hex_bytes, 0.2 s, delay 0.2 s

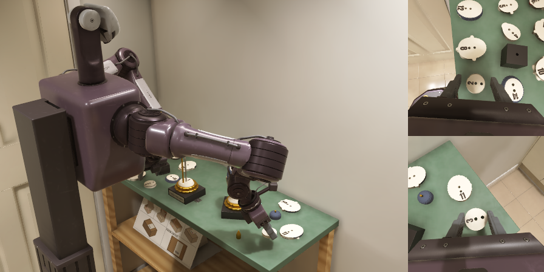R 183 889 1224, 49 87 10, 20 0 -98, 48. L -253 901 1635, -25 87 43, 87 0 50, 63. Base. Camera 948, -1 41 91, 100 3 0

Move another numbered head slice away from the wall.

7B87FE8838008008009E98008008008008008006D1800800800
